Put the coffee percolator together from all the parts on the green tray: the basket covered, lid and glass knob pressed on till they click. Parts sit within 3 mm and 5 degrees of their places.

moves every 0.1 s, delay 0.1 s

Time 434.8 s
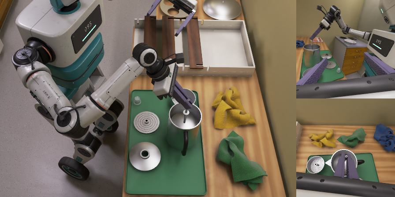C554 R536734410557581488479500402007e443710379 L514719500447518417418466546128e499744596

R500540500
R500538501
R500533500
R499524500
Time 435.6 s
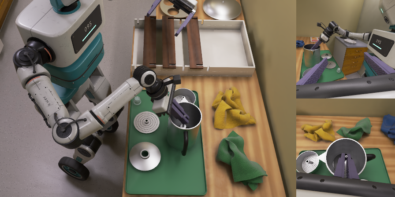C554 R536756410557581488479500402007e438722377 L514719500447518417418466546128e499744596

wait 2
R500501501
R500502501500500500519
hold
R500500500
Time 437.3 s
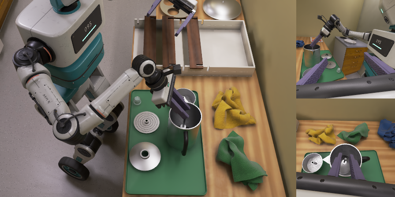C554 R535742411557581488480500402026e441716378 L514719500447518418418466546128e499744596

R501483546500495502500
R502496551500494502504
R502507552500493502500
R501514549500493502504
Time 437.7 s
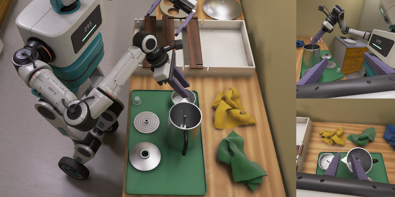C554 R536734430556583492486500401037e451709386 L514719500447518418418466546128e499744596

R499529536501493502500
R498544523501493502505
R498552515501494503500
R498552513501494503503
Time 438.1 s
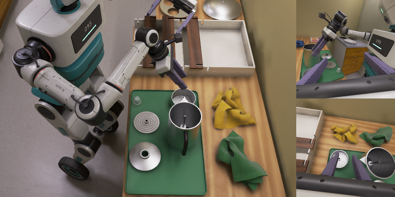C554 R535746446553585498497499400046e456714392 L514719501447518418418466546128e499744596

R499548511500493502500
R501544507500494501500
R503532504500496501500
R503519502500498501500
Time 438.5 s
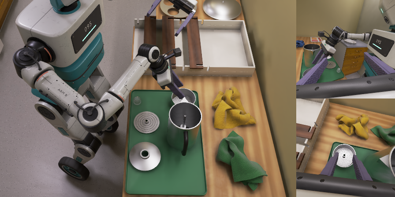C554 R535767451550586503506500400049e455725392 L514719500447518417418466546128e499744596

R501508501
hold
R500500499
hold
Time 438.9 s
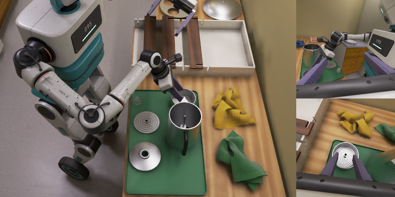C554 R536773452550587504508500400049e455727393 L514719500447518417418466546128e499744596

R500501500
R503505500
R506510501500499500485
R507515501
R507519501500500500480
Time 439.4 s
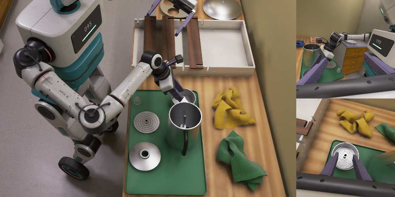C554 R537775452549587504508500400049e455728393 L514719500447518417418466546128e499744596

R505516500
R504510500
hold
R500501501
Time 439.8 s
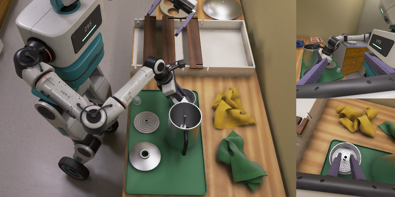C554 R540781452549587504508500400029e455731395 L514719500447518417418466546128e499744596

R500500500501500500471
hold
hold
hold
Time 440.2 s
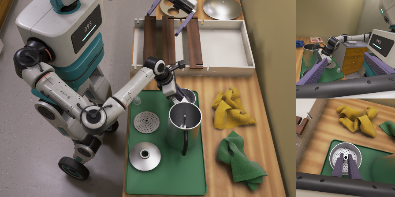C554 R540782452549587504508500400015e455731395 L514719500447518417418466546128e499744596

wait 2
R500490500500501500500
R500478501500502500500
R500463503500504500500
R500452504499505500500
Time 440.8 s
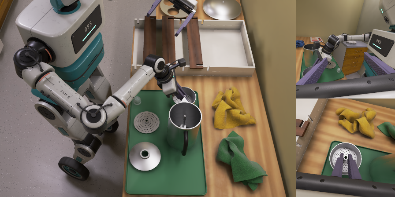C554 R540777452549587504507501400015e456729395 L514719500447518418418466546128e499744596

R501447505499505500500
R501448506500505500500
R501448503500505500500
R500449497500505500500
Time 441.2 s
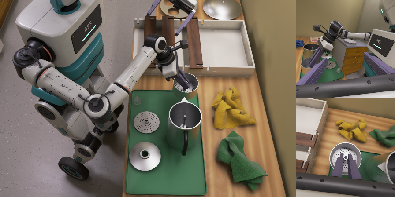C554 R540755454550587500499500400015e461718399 L514719500447518418418466546128e499744596

R498456482500505500500
R497466467500505500500
R496480455500505499500
R495492449500505499500
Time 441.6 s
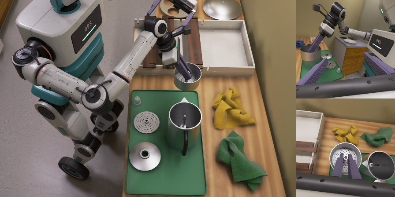C554 R539736447549587496491500400015e460707398 L514719501447518417418466546128e499744596

R495499447500505500500
R495500448500505501500
R495501451500505500500
R495502457500505500500
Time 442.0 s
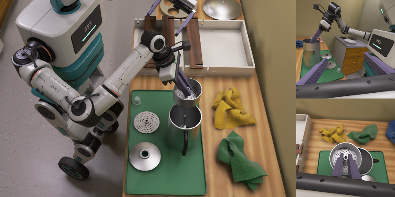C554 R537734424549587492484500401015e451708387 L514719500447518417418466546128e499744596

R497506471
R499509486499501500500
R499507495499501500500
hold
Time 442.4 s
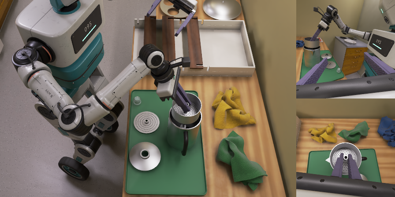C554 R536737411549587490480500402015e445710381 L514719500447518417418466546128e499744596

hold
hold
R502501500
R502504500
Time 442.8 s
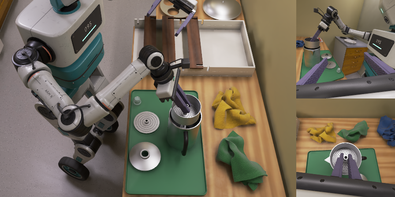C554 R535737410549587490479500402015e445710381 L514719500447518417418466546128e499744596

R501509500
R501514500
R500522500
R500530500
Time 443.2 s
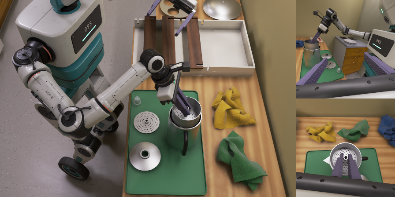C554 R536742410549587489479500402015e445712381 L514719500447518417418466546128e499744596

R500534499
R500534500
R500525500
R499515500
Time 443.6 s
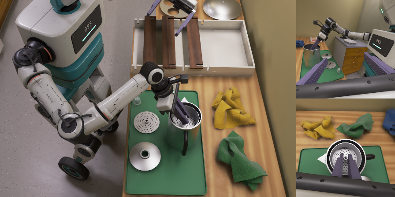C554 R536757410548587490479500402015e443719379 L514719500447518417418466546128e499744596

R499507500
hold
hold
R500500500
R500501500500500500513
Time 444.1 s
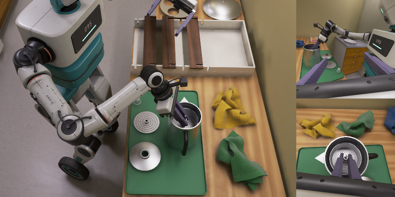C554 R536759410549587490479500402015e442722379 L514719500447518417418466546128e499744596

hold
hold
hold
hold
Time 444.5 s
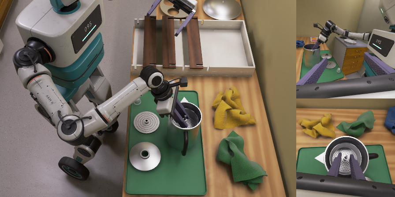C554 R536760410549587490479500402028e442722379 L514719500447518417418466546128e499744596

hold
R499489500
R498476500
R495461502
R489454504500500500504
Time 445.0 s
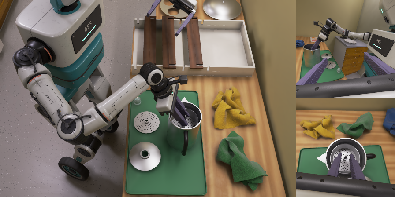C554 R536755410549587490479500402028e442719379 L514719500447518417418466546128e499744596

R475461511500499500500
R462477517500498499509
R458502519500498499500
R459523518500498499505
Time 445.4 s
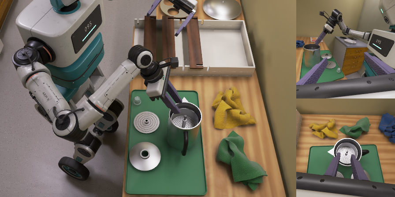C554 R525739415550586490481500402037e440713377 L514719501447518417418466546128e499744596

R462537517500498499500
R465542516500498499505
R467543515500497500500
R469543514500497500504
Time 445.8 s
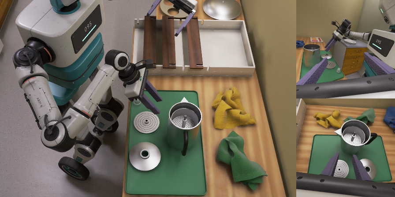C554 R509752422553585491483500401047e431720372 L514719500447518418418466546128e499744596

R476545512500498499500
R485543508500498499500
R493533504
R499521502
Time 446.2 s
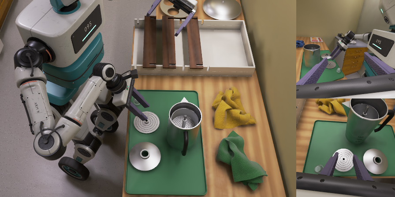C554 R498771427554584493487500401051e422730370 L514719500447518417418466546128e499744596

R501510501
hold
hold
hold
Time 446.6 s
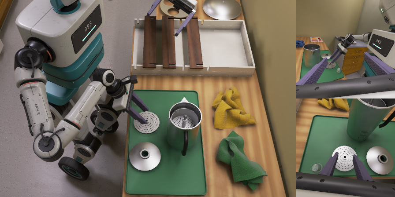C554 R498777428554584493487500401051e421733370 L514719500447518417418466546128e499744596

hold
R502505500500499500495
R504511500500499500484e499502500
R505517500e499505501
R506519499500500500479e500507503
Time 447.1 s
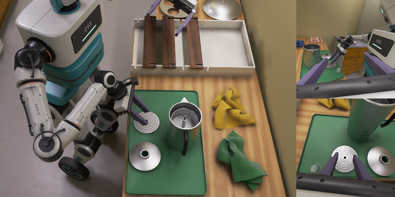C554 R499780428554584494488500401051e421734371 L514719500447518417418466546128e499744596

R505515500
R503509500
R502504500
hold
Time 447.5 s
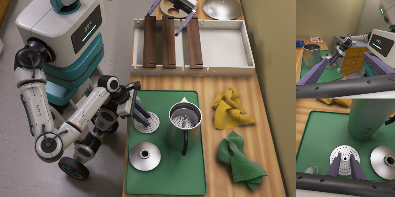C554 R501785428554584494488500401030e421736371 L514719500447518417418466546128e499744596

hold
R499500500500500500470
hold
R500500500
hold
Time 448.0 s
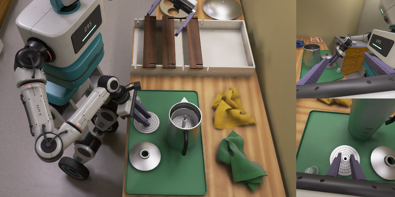C554 R501786428554584494488500401030e421737371 L514719500447518417418466546128e499744596

hold
hold
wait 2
R500491500500501500500
R500479500
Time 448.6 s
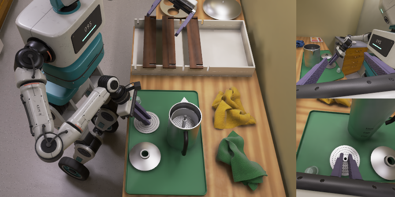C554 R501786428554584494488500401016e421737371 L514719500447518417418466546128e499744596

R500465500500501500500
R500456499500501500500
R501451500500502500500
R501450500e516474502
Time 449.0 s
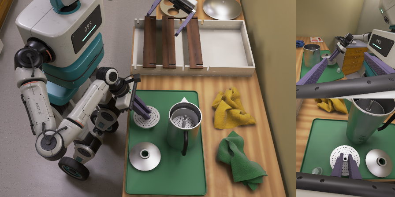C554 R501772427554584493487500401016e424731371 L514719500447518417418466546128e499744596

R504451498500502500500e515472502
R509452495
R517456491500502500500
R525461488
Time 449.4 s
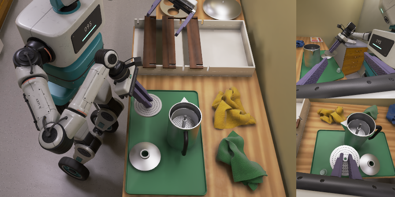C554 R503750427554584492484500401016e430720372 L514719500447518417418466546128e499744596

R534471484500502500500
R540481481
R544490479499501499500
R544497478499502499500
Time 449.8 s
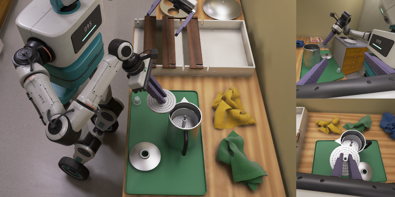C554 R517737420553585491482501402016e437713375 L514719500447518417418466546128e499744596

R541504480
R534510483
R521514489499501498500
R509513495
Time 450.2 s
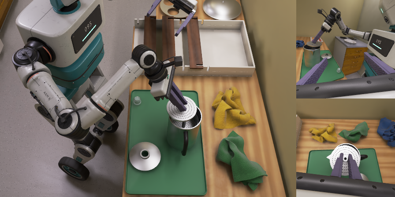C554 R534738412552585490480500402016e443712379 L514719500447518417418466546128e499744596

R502508499
R500503499500500500500
R500501500
hold
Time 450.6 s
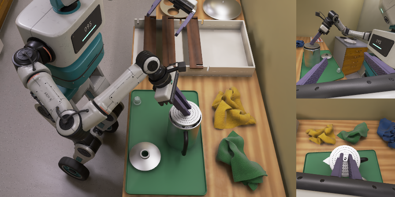C554 R536741410554584488479500402016e443714379 L514719500447518417418466546128e499744596

hold
R501502500
R501505500
R501509500
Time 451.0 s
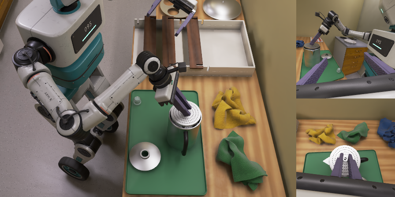C554 R537742410553584488479500402016e443715379 L514719500447518417418466546128e499744596

R500513500
R499516500
R499517499
R500515499
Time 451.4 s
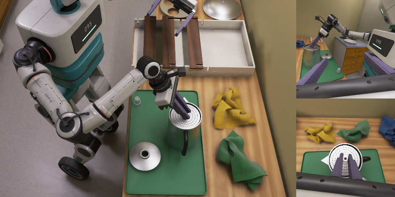C554 R537747410553584488479500402016e442717379 L514719500447518417418466546128e499744596

R500512500
R500506500
R500502500
hold
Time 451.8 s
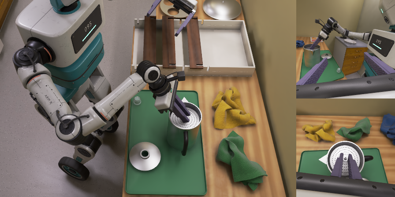C554 R537752410554584488479500402016e441720378 L514719500447518417418466546128e499744596

hold
R500501500
R500502500500500500516
hold
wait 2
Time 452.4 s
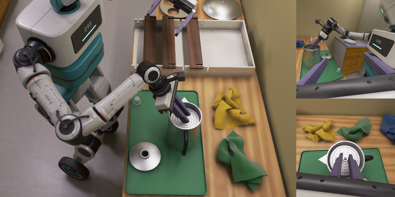C554 R537753410554584488479500402030e441720378 L514719500447518417418466546128e499744596

hold
hold
R498491500
R494481499500500500503
R485473494500501500500
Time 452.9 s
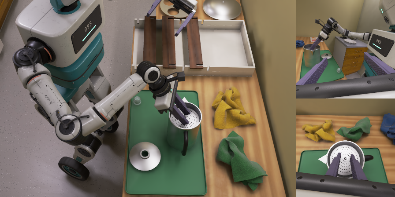C554 R536751410553584488479500402032e441720378 L514719500447518417418466546128e499744596

R474472488500503500510
R464483481500504500500
R459497478500505500508
R458510477500506500500
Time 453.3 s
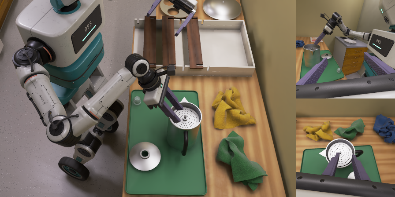C554 R526741405554583486476500403042e434716373 L514719501447518417418466546128e499744596

R460519478500507501507
R463528481500506501500
R466533483500506501507
R470537486500506500500
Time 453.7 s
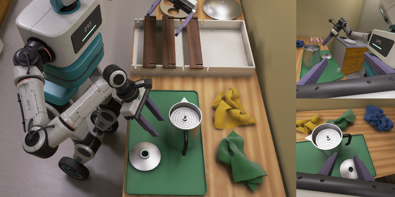C554 R508749396552583481467500406057e417720366 L514719500447518417418466546128e499744596

R475540488500506500506
R483541490500506501500e477509498
R491537492500505501500e486506499
R497527495500504500500e495506501
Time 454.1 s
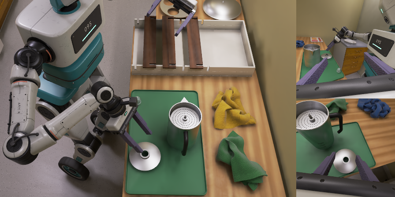C554 R497766390550583477458500409070e403724364 L514719500447518417418466546128e499744596

R500517497
R501508499
R500503500500500500503
hold
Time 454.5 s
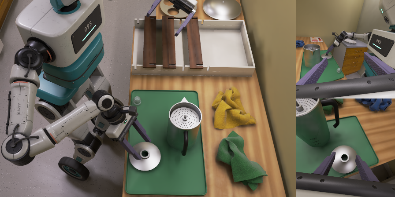C554 R497774389550583475455500411070e401726364 L514719500447518417418466546128e499744596

hold
hold
R500499500500500500503
hold
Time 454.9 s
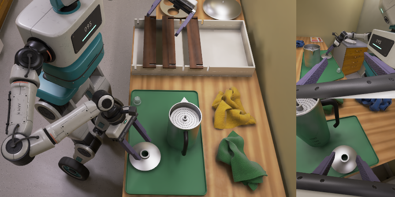C554 R497774389550583475455500411073e401726364 L514719500447518417418466546128e499744596

hold
hold
R502505499500500500493
R504511499500500500481
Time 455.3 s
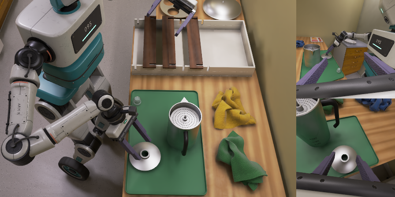C554 R497774389550583475455500411073e401726364 L514719500447518417418466546128e499744596

R505517499
R505519498500500500477
R504515499
R503510499
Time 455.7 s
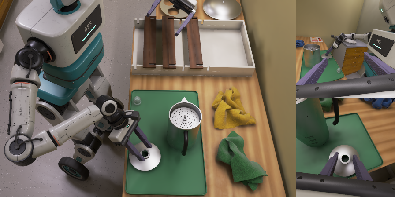C554 R499781388550583475455500411050e402729365 L514719500447518417418466546128e499744596

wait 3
R500500500500500500460
R500500500500500500460
R500500500500500500460
hold
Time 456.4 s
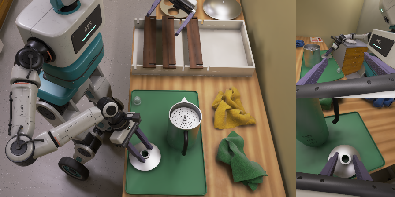C554 R499783388550583475455500411050e402730365 L514719500447518417418466546128e499744596

hold
R500500500500500500490
R500500500500500500490
R500500500500500500490
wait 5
R500491500
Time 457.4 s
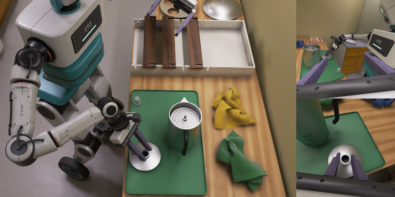C554 R499783388550583475455500411037e402730365 L514719500447518417418466546128e499744596

R501479501500498500500
R503465502500497500500
R505455503500496500500
R508450505500495500500
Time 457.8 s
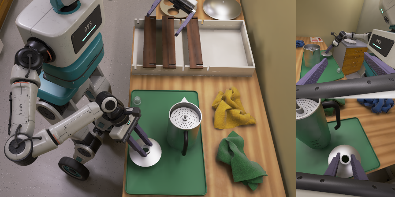C554 R500772388550583477458500409037e403727365 L514719500447518417418466546128e499744596

R509450506500495501500
R509450506500495500500e517481500
R510451506500495500500
R514453508500496500500
